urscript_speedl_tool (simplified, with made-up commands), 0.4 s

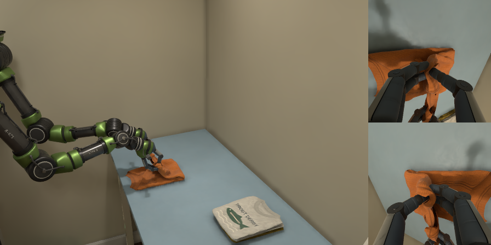R -156 797 1332, 38 91 15, -85 41 -32, 0, tips 0 -6 141, 12 7 143, -12 7 143. L -208 795 1457, 38 91 15, 85 -41 32, 0, tips 0 7 142, 12 -9 145, -12 -9 145. Base. Camera 1693, -1 39 92, 100 3 0

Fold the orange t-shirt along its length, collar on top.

right: speedl(in_tool([0.001, 0.069, 0.026, 0.09, 0.02, -0.01]), a=5)
right: rq_move(255)
right: set_thumb([0.000, 0.000, 0.000])
right: set_index([0.000, 0.000, 0.000])
right: set_middle([0.000, 0.000, 0.000])
left: speedl(in_tool([-0.001, -0.071, 0.025, -0.10, 0.00, 0.00]), a=5)
left: rq_move(255)
left: set_thumb([0.000, 0.000, 0.000])
left: set_index([0.000, 0.000, 0.000])
left: set_middle([0.000, 0.000, 0.000])
set_base([0.000, 0.000, 0.000])
